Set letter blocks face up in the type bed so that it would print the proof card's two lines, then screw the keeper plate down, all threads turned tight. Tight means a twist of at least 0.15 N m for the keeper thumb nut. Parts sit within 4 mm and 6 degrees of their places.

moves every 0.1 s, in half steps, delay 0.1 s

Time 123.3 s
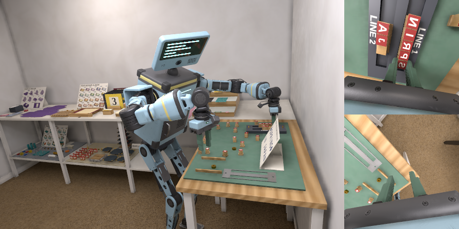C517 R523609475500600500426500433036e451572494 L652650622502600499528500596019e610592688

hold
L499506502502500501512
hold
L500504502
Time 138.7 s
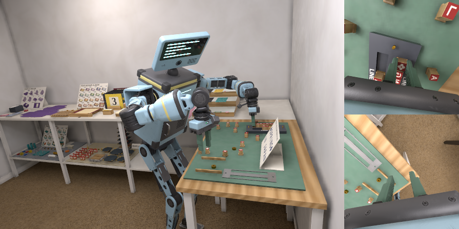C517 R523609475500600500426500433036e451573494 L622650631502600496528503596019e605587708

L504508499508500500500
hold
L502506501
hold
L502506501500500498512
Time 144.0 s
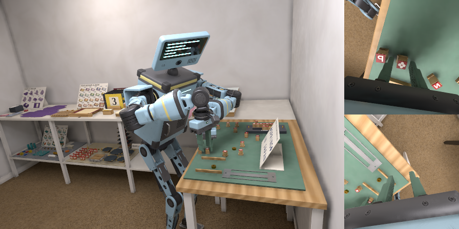C517 R523609475500600500426500433036e451572494 L534653559500600500599500483036e586595616

L500500500500500500464
hold
hold
hold
hold
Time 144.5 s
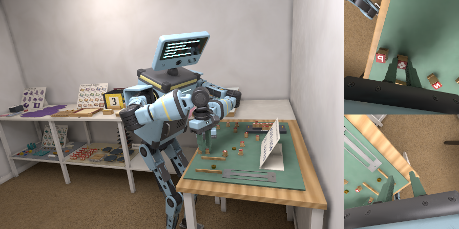C517 R523609475500600500426500433036e451572494 L534653559500600500599500483019e586595616

hold
L500462500
L507424502500496500500
L538420519500486500500
L574440539499476502500
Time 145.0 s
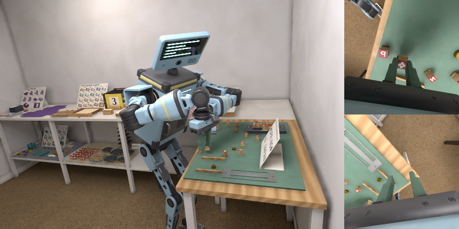C517 R523609475500600500426500433036e451572494 L536642560500600499599500486019e589589618

L604466552497468505500
L618490559499462504500
L620500560499458504500
L620500560499458504500
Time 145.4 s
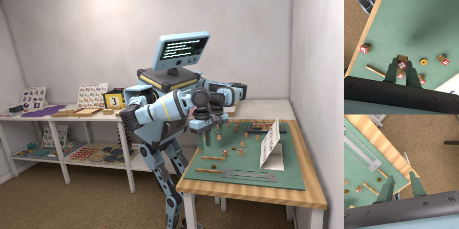C517 R523609475500600500426500433036e451572494 L559637571498600497599503512019e604588640

L622500560499460504500e540492610
L622500560499460504500
L622500560499460502500
L623500562499458504500
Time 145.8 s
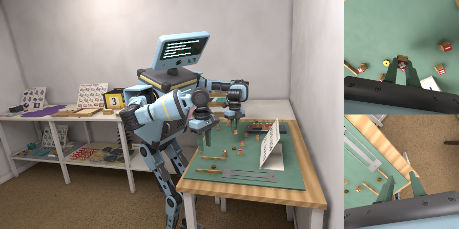C517 R523609475500600500426500433036e451572494 L586636584495600495591507542019e611587664

L620500560499460504500
L620500560499460504500
L620500560500460506500
L622500560500460506500
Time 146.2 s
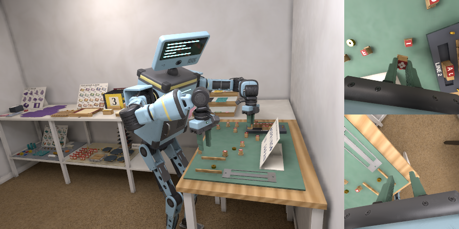C517 R523609475500600500426500433036e451572494 L612636598493599492573510568019e611587680

L622500560501460504500
L622500560501458504500e498488525
L620504559501458506500e499490513
L616508558500462506500e501496498
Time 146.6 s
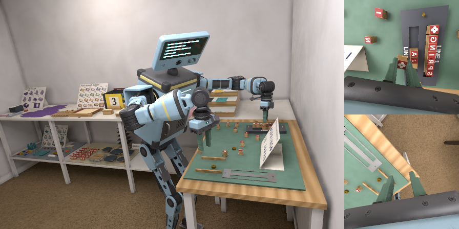C517 R523609475500600500426500433036e451572494 L639637611491599490548513587019e611585686

L592512545501470504500
L566514531500478502500
L535512516
L516504504500496500500
